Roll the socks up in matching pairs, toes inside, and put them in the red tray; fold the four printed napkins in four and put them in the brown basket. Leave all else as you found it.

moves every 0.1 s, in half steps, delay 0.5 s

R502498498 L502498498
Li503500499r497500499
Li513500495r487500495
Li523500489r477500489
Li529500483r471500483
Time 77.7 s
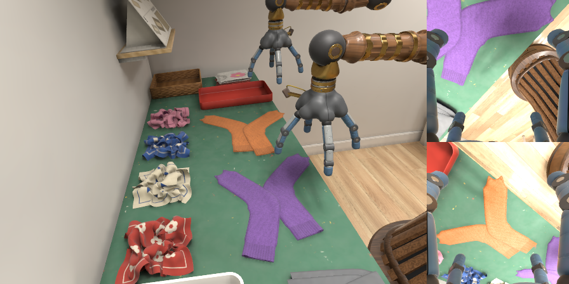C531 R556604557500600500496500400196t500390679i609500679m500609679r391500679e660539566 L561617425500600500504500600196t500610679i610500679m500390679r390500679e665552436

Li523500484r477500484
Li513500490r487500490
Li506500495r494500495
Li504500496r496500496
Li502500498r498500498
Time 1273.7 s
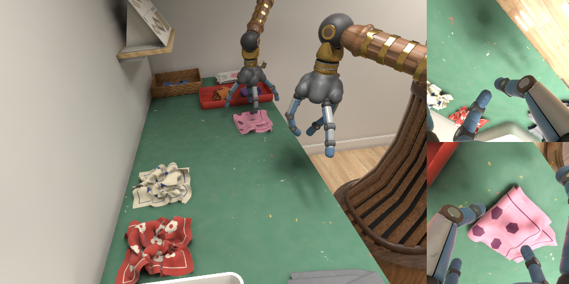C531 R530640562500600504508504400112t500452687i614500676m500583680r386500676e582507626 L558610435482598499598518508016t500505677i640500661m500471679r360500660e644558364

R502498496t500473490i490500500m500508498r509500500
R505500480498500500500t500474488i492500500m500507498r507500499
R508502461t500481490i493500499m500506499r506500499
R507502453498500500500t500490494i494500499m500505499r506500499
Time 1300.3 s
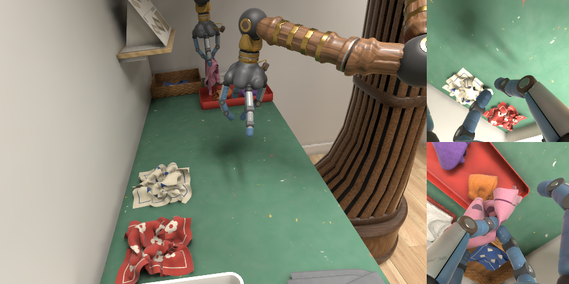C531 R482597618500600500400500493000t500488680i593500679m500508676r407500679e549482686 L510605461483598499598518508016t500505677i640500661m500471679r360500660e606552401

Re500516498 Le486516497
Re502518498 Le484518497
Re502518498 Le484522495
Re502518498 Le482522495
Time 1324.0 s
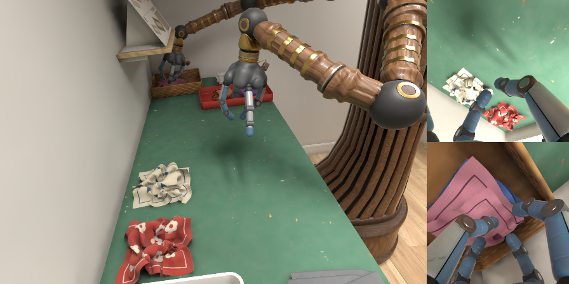C531 R417641676460592496409460493027t500488679i545500679m500535679r455500679e546548681 L510605461482598499598518508016t500505677i640500661m500471679r360500660e593574396

R520502501e505496508
R526498500
R526496498
R524498500
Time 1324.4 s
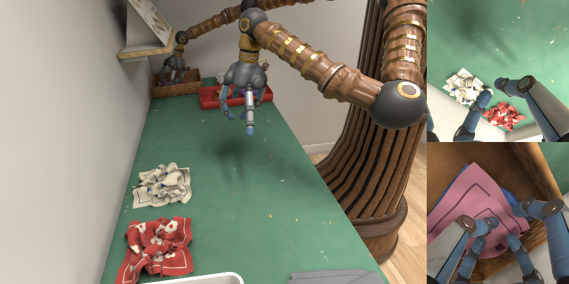C531 R417648676460591496409459493027t500488679i545500679m500535679r455500679e545553679 L510605461482598499598518508016t500505677i640500661m500471679r360500660e594574396

R524498500
R524498500
R524498498
R526498498
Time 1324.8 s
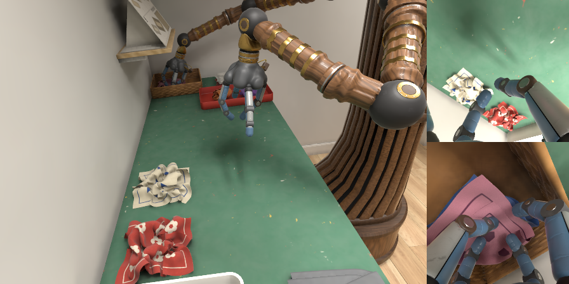C531 R420650676459591497409459493027t500488679i545500679m500535679r455500679e549551684 L510605461482598499598518508016t500505677i640500661m500471679r360500660e594574396

R524498498
R524498500
R522494501e509492509
R516480501e505482508
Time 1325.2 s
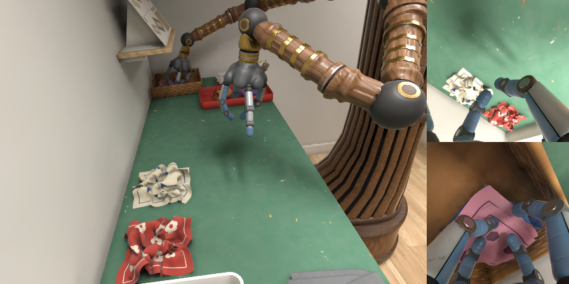C531 R425650676459591497409459493027t500488679i545500679m500535679r455500679e553550688 L510605461482598499598518508016t500505677i640500661m500471679r360500660e594574396

R508464501
R506458500
R504456502
R504458502
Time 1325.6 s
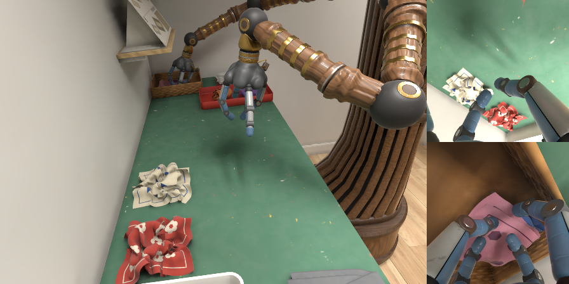C531 R430650676459591497409459493027t500488679i545500679m500535679r455500679e557548692 L510605461482598499598518508016t500505677i640500661m500471679r360500660e594574396

R504458504
R503456508500500496500e494476496
R499454514501500492500e481476487
R497454516501500490500e479480483
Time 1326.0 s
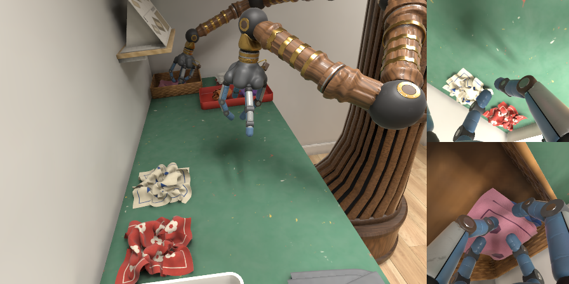C531 R432643677459591497409459493027t500488679i545500679m500535679r455500679e559543695 L510605461482598499598518508016t500505677i640500661m500471679r360500660e594574396

R497454518501500490500e481482483
R497452520501500492500e479480483
R497454518501500492500e479484481
R499452518499500490500e479484479
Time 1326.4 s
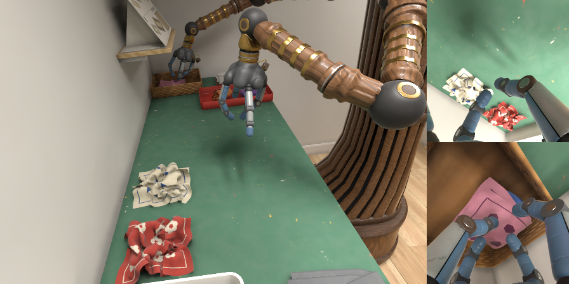C531 R432634678461592497408461493027t500488679i545500679m500535679r455500679e558537695 L510605461482598499598518508016t500505677i640500661m500471679r360500660e594574396

R499458516499500490500e478486477
R499472510e483494483
Re489496489
hold
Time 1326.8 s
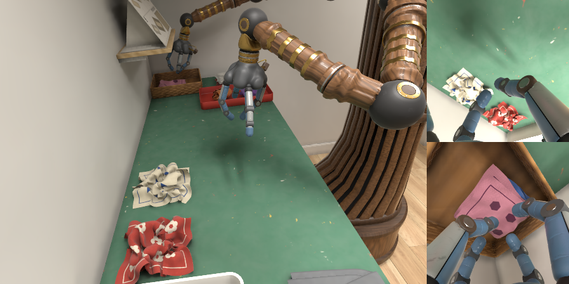C531 R431624683467595498406467493027t500488679i545500679m500535679r455500679e556532693 L510605461482598499598518508016t500505677i640500661m500471679r360500660e594574396

hold
hold
hold
R502500500
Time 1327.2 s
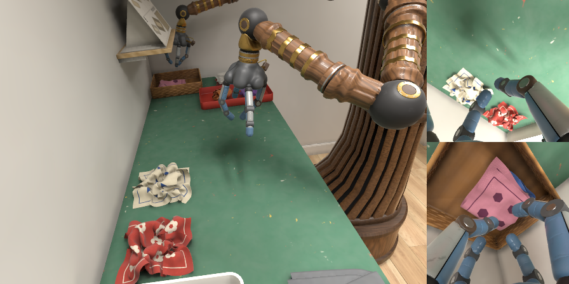C531 R431617685472596497404472493027t500488679i545500679m500535679r455500679e554529691 L510605461482598499598518508016t500505677i640500661m500471679r360500660e594574396

hold
R502498500
hold
hold
R535482488502500496500t500488500i542500505m500492500r458500505 L500502504500508500500t500513502i502500499m500507500r498500500e496488496
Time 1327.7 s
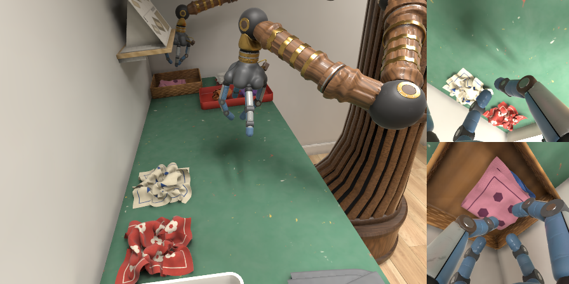C531 R431617686472596497404472493027t500488679i545500679m500535679r455500679e553529691 L510605461482598499598518508016t500505677i640500661m500471679r360500660e594574396

R567468475501500492500t500482500i592500486m500495500r408500486 L499504510500514500500t500523502m500501500e493476492
R580462471501500492500t500485500 L499504510500516500500m500499500e491474493
R580462471499500490500 L499504510500518500500t500512501i501500500r497500498e491474493
R576464471499500490500i517500489r484500490 L497504510500518500500e491474493
R576466471499500488500i512500491r487500490 L495504510500516502500i502500499e493474492
R578466471499500488500r489500492 L497506510500516500500i503500498e493474492
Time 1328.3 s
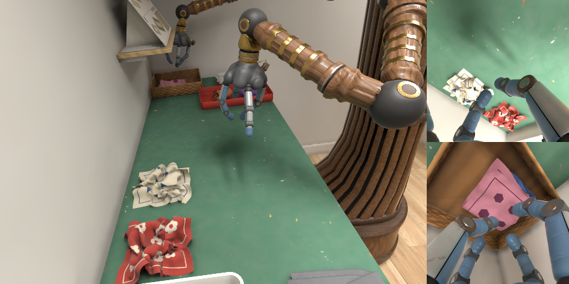C531 R435615684474597498404474493030t500482679i567500684m500531679r433500684e558525695 L509605462483599499598517504020t500512678i642500660m500473679r358500660e593572395

R576466469499498490500i507500494 L499506512502518500500e494476494
R561478450499490492500 L493506516502520500500
R543494429500484494500 L487506521500522500500
R535502419500482494500r498500498 L484508523500522500500
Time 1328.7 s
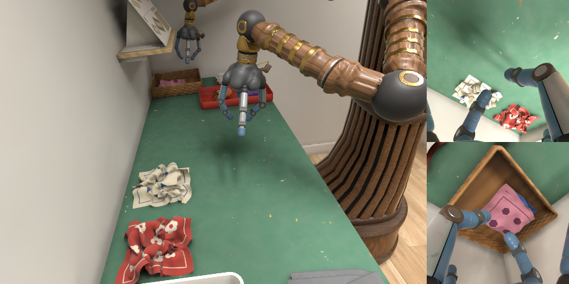C531 R452608678480598499402480493039t500471679i637500665m500530679r364500665e568515701 L509606464483599501598517491039t500529679i643500659m500471679r355500658e592566393

R535504420500482494500i501500500e481496487 L486508525500522500500
R537504419500482496500e481490485 L488508525500522500500
R537502419500482498500e479496485 L488506525500522500500
R537500421500482496500e479498485 L488506525500522500500
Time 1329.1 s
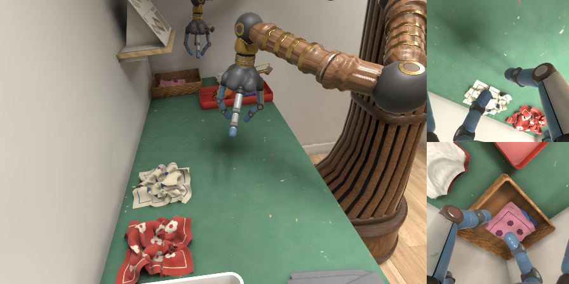C531 R467603668485599499402485488039t500471679i645500658m500530679r356500659e573509704 L507608468483599504596517477039t500529679i647500657m500471679r354500658e589562393

R537502421500482496500e473502482 L486508525500522500500
R535504421500482496500e473502482 L486510525500522500500
R533504420500480498500e468504478 L486508523500522500500
R523510418500474498500e462512474 L486508525500520500500
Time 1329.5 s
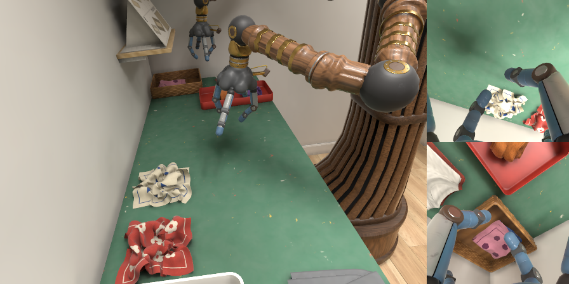C531 R474604651489599498404488475039t500471679i647500657m500530679r356500659e570507701 L503610474485599506590516460039t500529679i646500657m500471679r354500658e584562396

R508518415498470500500e454522469 L486508527500518500500
R502522414496468500500e449526463 L484508529500518500500
R502520414498466502500e451526463 L484510527500518500500
R502520414498466502500e451530461 L486510529500518500500
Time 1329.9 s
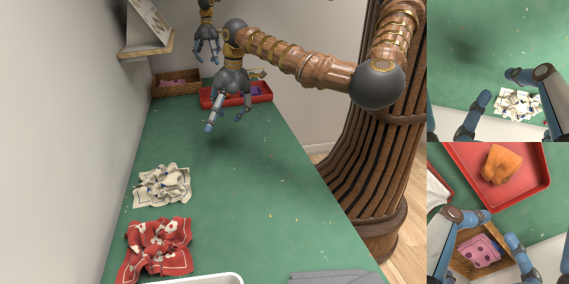C531 R481605633491600497408491462039t500471679i646500657m500530679r356500659e566506698 L500612480487599508582516445039t500529679i646500657m500471679r354500658e579561399

R502520414498468502500e451528457 L486508527500518502500
R502520414498468502500e451528453 L484510529500518502500
R502520414496468502500e453526451 L484510527500518500500
R502520414496468502500 L486510529498518500500
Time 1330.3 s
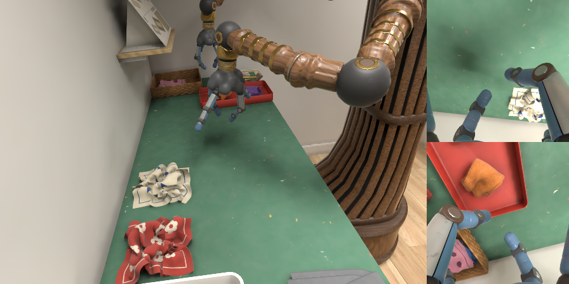C531 R483609614492600494420490441039t500471679i646500657m500530679r356500659e556510691 L496615486489599510573515434039t500529679i646500657m500471679r354500658e573561403

R502520414498466502500 L484510529498516500500
R502520414498466502500e454528441 L484508529500518500500
R503520420498470502500e460524445 L486508525500516500500
R503512452498482502500 L493504516500510502500
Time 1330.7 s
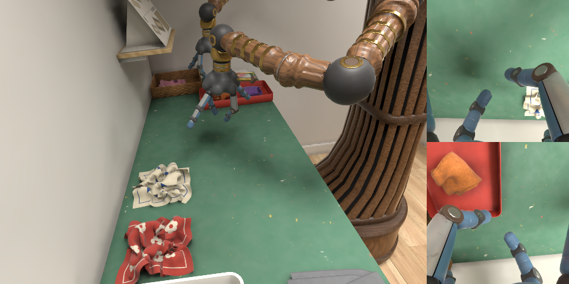C531 R482614595493599491437489423039t500471679i646500657m500530679r356500659e546515681 L492617492491599511563515424039t500529679i646500657m500471679r354500658e567561407

R503502486
L504496502
hold
hold
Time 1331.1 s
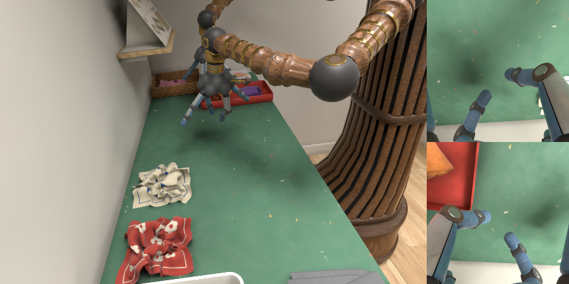C531 R482619576495599488459487410039t500471679i646500657m500530679r356500659e536521670 L488619498493599511553513416039t500529679i646500657m500471679r354500658e561560413

hold
R500500500 L500500500
R500500500 L500500500
hold
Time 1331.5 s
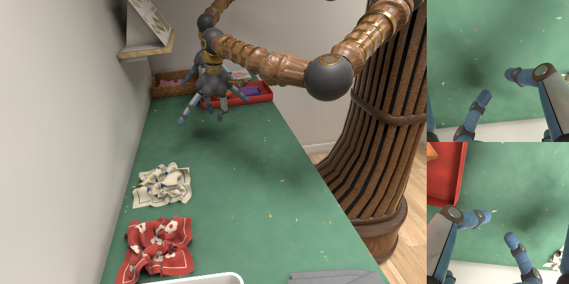C531 R482620572495599487464486408039t500471679i646500657m500530679r356500659e535521669 L488620500492599512550514414039t500529679i646500657m500471679r354500658e561560413

R502498502
hold
hold
B500502500
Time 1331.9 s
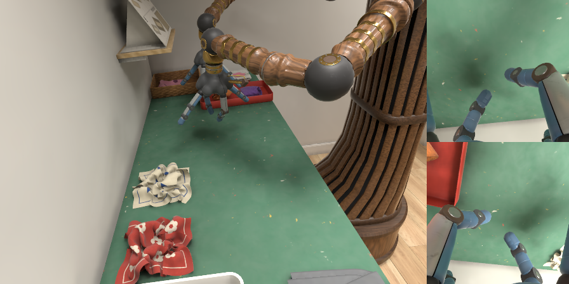C531 R482620572495599487464486408039t500471679i646500657m500530679r356500659e535522669 L488620500492599512550514415039t500529679i646500657m500471679r354500658e561561413

B500509500
B500519500
B499529500
B499539500
B499547500
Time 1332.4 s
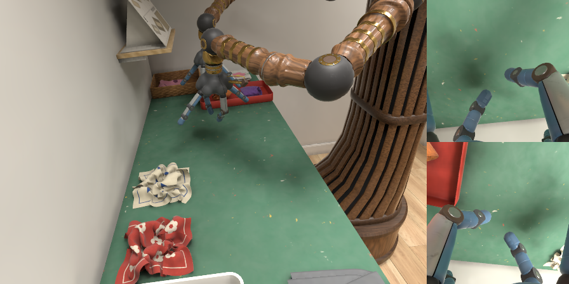C531 R482620572495599487464486408039t500471679i646500657m500530679r356500659e535522668 L487620500492599512550514415039t500529679i646500657m500471679r354500658e561561413

B499553500
B498558500
L502498500 B498562500
B499564500
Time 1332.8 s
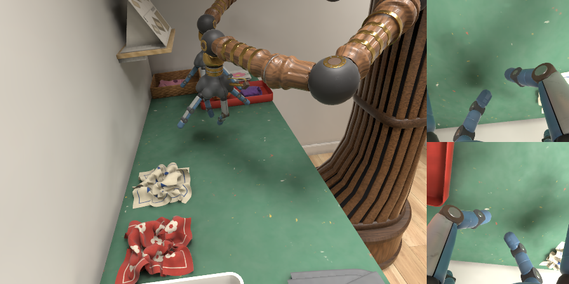C531 R483620560495599487464486408039t500471679i646500657m500530679r356500659e536522656 L488620488492599511550514415039t500529679i646500657m500471679r354500658e562561401

B499564500
B498563500
B498560501
B499556501
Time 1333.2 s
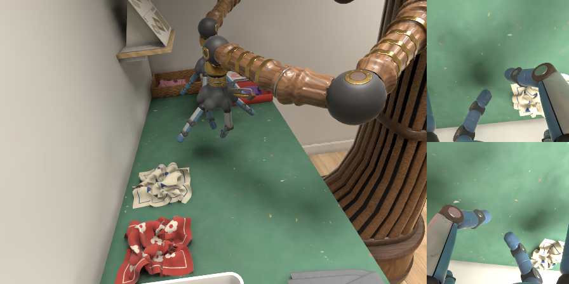C531 R485620535495599487464486408039t500471679i646500657m500530679r356500659e539522631 L491620463492599512550514415039t500529679i646500657m500471679r354500658e564561376

B499550500
B499543500
B499534500
B499525500
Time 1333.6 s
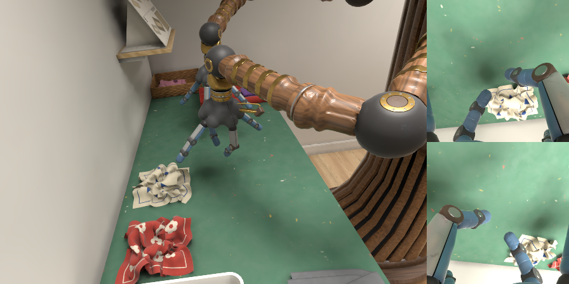C531 R488620506495599487464486408039t500471679i646500657m500530679r356500659e541522604 L493620434492599512550514415039t500529679i646500657m500471679r354500658e567561348

B499515500
hold
hold
hold
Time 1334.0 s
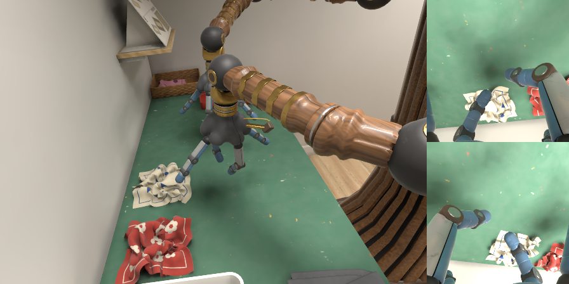C531 R489620487495599488464487408039t500471679i646500657m500530679r356500659e543522584 L495620415492599512550514415039t500529679i646500657m500471679r354500658e569561329

hold
hold
hold
hold
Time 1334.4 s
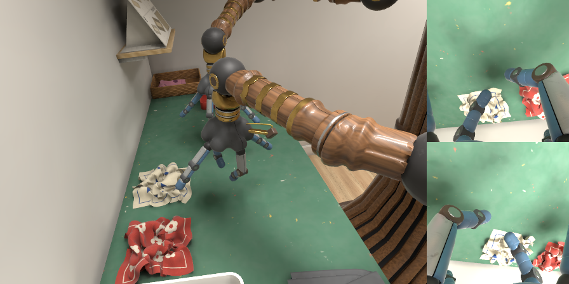C531 R490620484495599487464486408039t500471679i646500657m500530679r356500659e543522581 L495620411492599512550514415039t500529679i646500657m500471679r354500658e569561325

hold
R498500500 L498500502
R483512487502496500500 L481512511498504500500
R466526474502494500500 L461524519498506500500
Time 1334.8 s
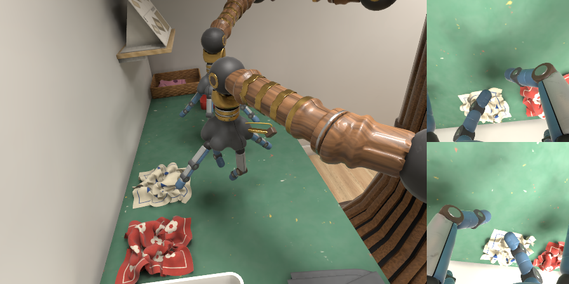C531 R490620484495599487464486408039t500471679i646500657m500530679r356500659e543522580 L495620411492599512550514415039t500529679i646500657m500471679r354500658e569561325

R456532469502494500500 L451532521498506498500
R456530471504494500500e470528444 L451530521498506498500
R460528471504494500500e472524442 L453528523498508500500
R460528469502492502500e474526442 L453528523498508502500e480506527
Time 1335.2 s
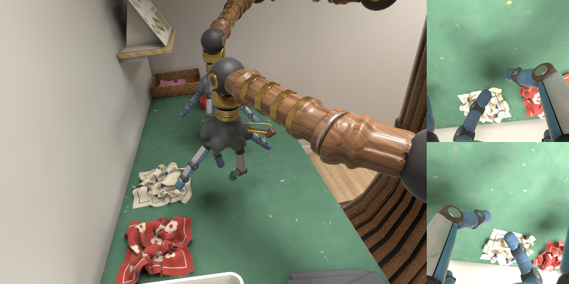C531 R488621483495599488465487407039t500471679i646500657m500530679r356500659e542523579 L494621412493599511549514414039t500529679i646500657m500471679r354500658e568561326

R460530469502492502500e476532439 L453528523498506502500e465504548
R456528471504494502500e478530437 L451524523498506500500e464500557
R456530471504494502500e480530435 L451530523498506500500e466502558
R458532471502494500500e482536433 L451532523496506502500
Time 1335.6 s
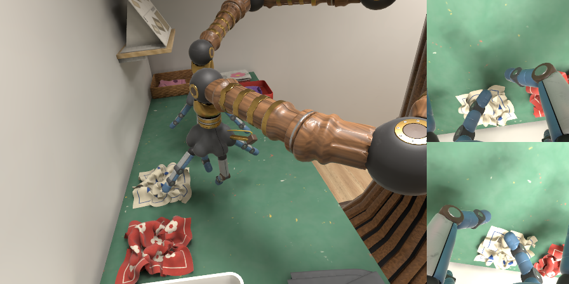C531 R478628476497599490469489405039t500471679i646500657m500530679r356500659e536529567 L482629417495599510545511411039t500529679i646500657m500471679r354500658e560561336

R458528471502494502500e481532429 L453528523498508502500
R458528471502492502500 L453528523498508502500
R458528469502492502500 L453528521498506502500
R462528472504494502500 L455526521498506502500
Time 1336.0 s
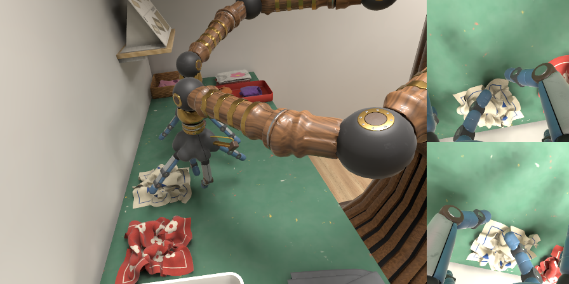C531 R468636469498600492475492404039t500471679i646500657m500530679r356500659e531535554 L472636422497600509540510409039t500529679i646500657m500471679r354500658e553562347

R479516483 L473514514498504502500
R497504486m502504501
Rm503507502 L505494512m502492503
Rm504508503 Lm503490503
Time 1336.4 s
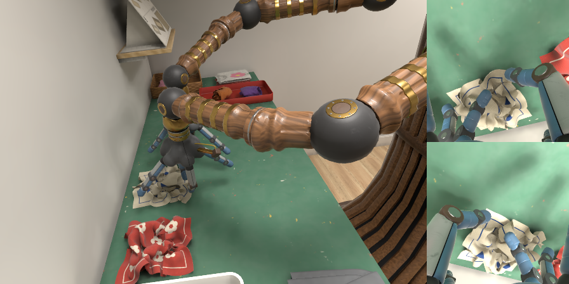C531 R458643463500600494480494402039t500471679i646500657m499529678r356500659e528541540 L461643427498600508535508407038t500529679i646500657m500472679r354500658e546563359

Rm504509503 L505496508m503488503
Rm504510503 L507492491502498502500m503488503
Rm504510502 L512486471506492504500m503487503e514500467
Rm502509502 L515482457506490504500m503490502
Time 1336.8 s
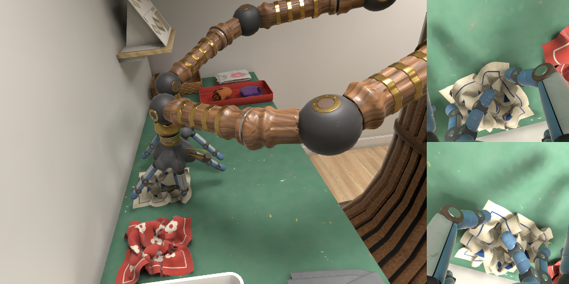C531 R454645462499600493481493402033t500471679i646500657m498524677r356500659e528544536 L457645427498600508534508406032t500529679i646500657m498478677r354500658e545563363

Rm500502500 L513484455506490504500m501498500
Rm498497499 L510492473504494502500m499504499
R502498504m498495499 Lm498506499
L502498502
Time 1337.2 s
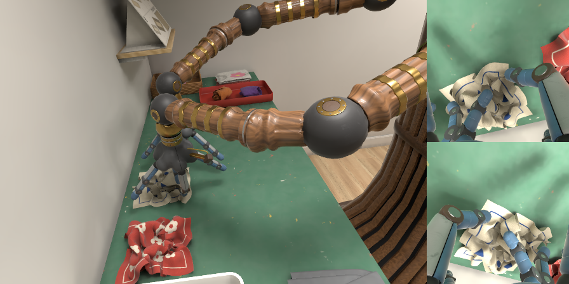C531 R455645461499600493481493402041t500471679i646500657m502531680r356500659e528544536 L458644425496599511537512408042t500529679i646500657m501468680r354500658e547563358

hold
hold
hold
L504496500
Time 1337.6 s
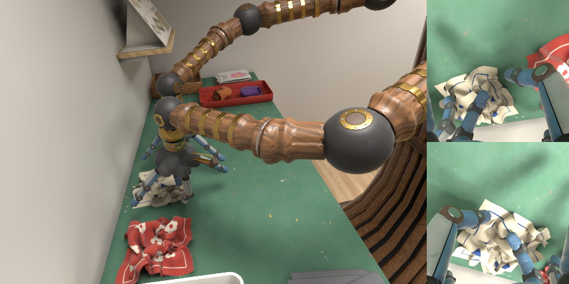C531 R455645460499600495481495402041t500471679i646500657m501532679r356500659e527543535 L459642418493599514541515410042t500529679i646500657m501468680r354500658e551564351

L504496500
hold
L502498500
hold
hold
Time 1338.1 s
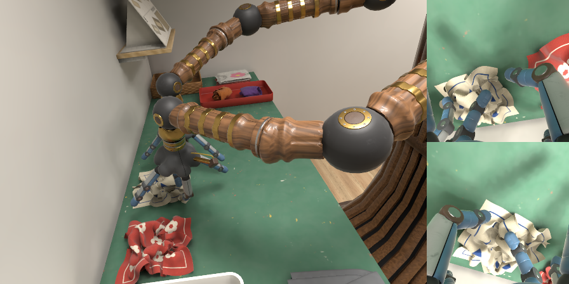C531 R455645461499600495481495402039t500471679i646500657m500530679r356500659e527543535 L459642419494599514541515410040t500529679i646500657m500470679r354500658e551564351

Ri505500495m500493500r494500495
hold
Ri505500495m500492500r495500495
Ri504500496m500494499r499500499
Rr501500501
Rt500499500r501500501
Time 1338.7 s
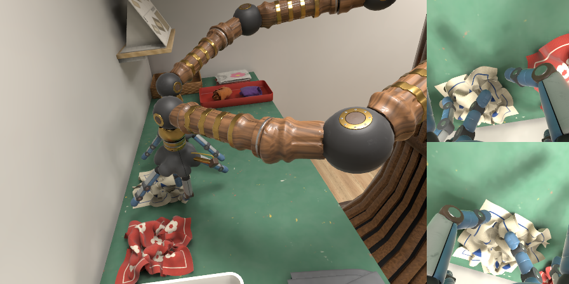C531 R455645461499600495481495402038t500471679i647500657m500529679r355500658e527543535 L459641418494599514541515410040t500529679i646500657m500470679r354500658e551564351

Rr501500500
hold
Rr502500501
Rr505500503
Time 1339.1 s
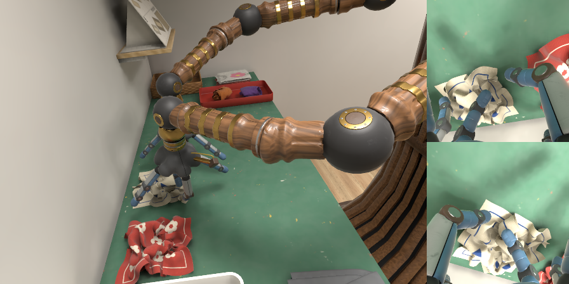C531 R455645461499600495481495402030t500471679i652500651m500520679r351500655e527543535 L459641418494599514541515410040t500529679i646500657m500470679r354500658e551564351

Rr505500503
Rr504500503
hold
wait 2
R504496500
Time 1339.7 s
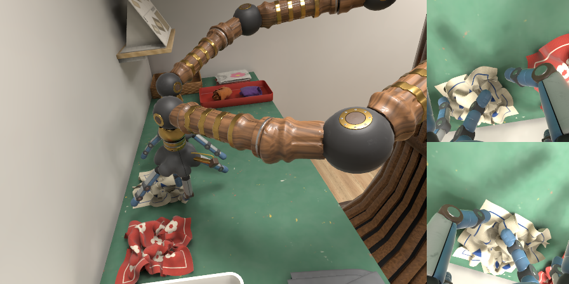C531 R455645461499600495481495402030t500470679i653500651m500520679r357500659e527543535 L459641418494599514541515410040t500529679i646500657m500470679r354500658e551564351

hold
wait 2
R502506500500496500500
R504514500502490500500
R504516498504490500500
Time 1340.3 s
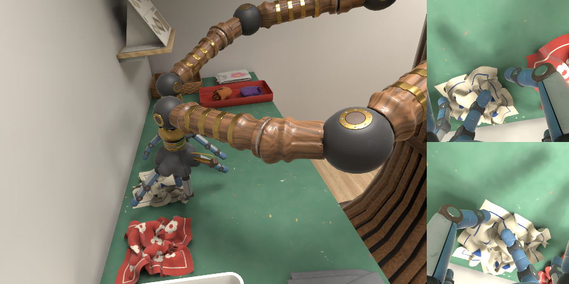C531 R455645460499600495481495402030t500470679i653500651m500520679r359500660e527543535 L459641418494599514541515410040t500529679i646500657m500470679r354500658e551564351

R502516498504490500500
R504516498502490500500
R504516500502490502500
R502516500502490502500
R504514500504490500500
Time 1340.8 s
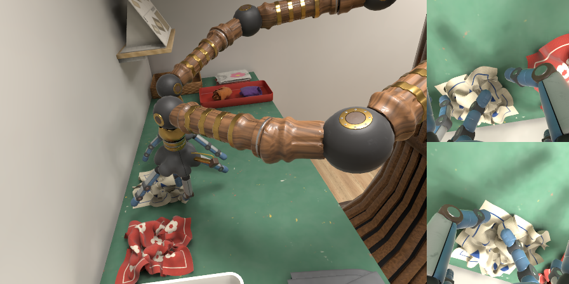C531 R455647460500600496486496401030t500470679i653500651m500520679r359500660e527545533 L459641418494599514541515410040t500529679i646500657m500470679r354500658e551564351

R504508500
hold
hold
hold
